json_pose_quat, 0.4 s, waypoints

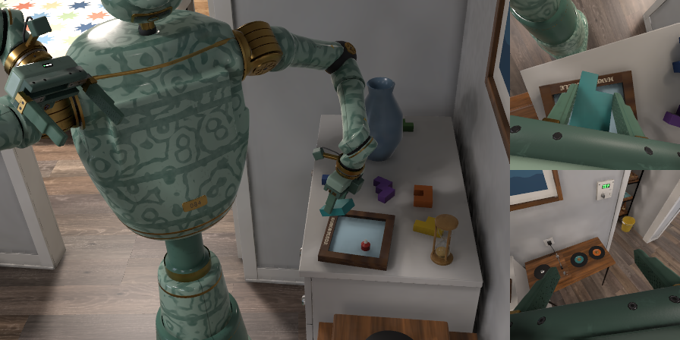R 378 -221 665, 77 34 -54, 52 -82 24, 110. L 144 378 110, -27 -13 -95, -40 92 -2, 50. Base. Camera 1218 -349 1118, -75 35 -57, 47 88 -7
{"right": {"position": [0.378, -0.221, 0.665], "rotation": [0.029, -0.823, -0.300, -0.481], "gripper": 0.110}, "left": {"position": [0.144, 0.378, 0.110], "rotation": [0.146, 0.199, -0.968, 0.038], "gripper": 0.050}, "base": [0.000, 0.000, 0.000]}

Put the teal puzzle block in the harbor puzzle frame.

{"left": {"position": [0.144, 0.398, 0.102], "rotation": [0.199, -0.041, -0.979, -0.005], "gripper": 0.040}, "base": [0.000, 0.000, -0.001]}
